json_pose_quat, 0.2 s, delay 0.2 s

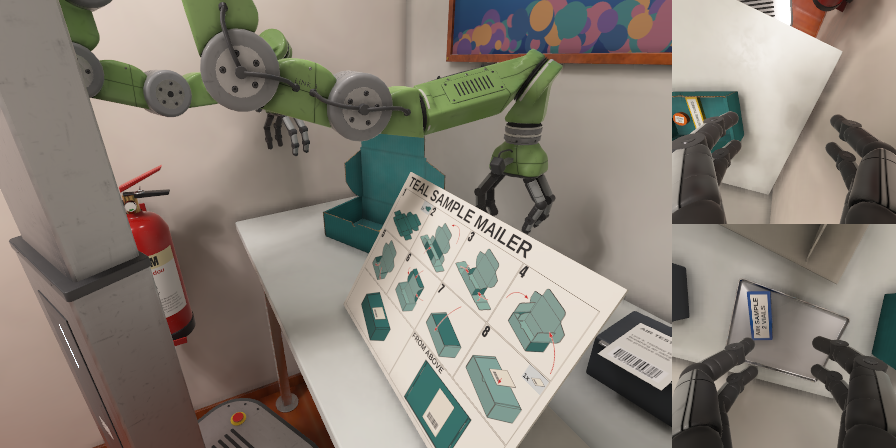R 474 -488 165, 0 1 -100, 13 99 1, 64, tips 19 -40 147, 18 40 146, -18 40 147, -18 -40 147. L 481 132 238, 2 0 -100, 12 99 0, 103, tips 18 60 147, 18 -59 147, -18 -60 147, -18 60 147. Base. Camera -257 -682 490, 68 60 -42, 64 -77 -7
{"right": {"position": [0.474, -0.488, 0.165], "rotation": [0.003, -0.064, -0.998, -0.006], "gripper": 0.064, "thumb": [0.019, -0.040, 0.147], "index": [0.018, 0.040, 0.146], "middle": [-0.018, 0.040, 0.147], "ring": [-0.018, -0.040, 0.147]}, "left": {"position": [0.481, 0.132, 0.238], "rotation": [0.010, 0.062, 0.998, 0.000], "gripper": 0.103, "thumb": [0.018, 0.060, 0.147], "index": [0.018, -0.059, 0.147], "middle": [-0.018, -0.060, 0.147], "ring": [-0.018, 0.060, 0.147]}, "base": [0.000, 0.000, 0.000]}

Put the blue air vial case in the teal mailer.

{"right": {"position": [0.473, -0.535, 0.108], "rotation": [-0.002, -0.067, -0.998, 0.001], "thumb": [0.019, -0.040, 0.146], "middle": [-0.018, 0.040, 0.146], "ring": [-0.018, -0.041, 0.147]}, "left": {"index": [0.018, -0.060, 0.147]}}
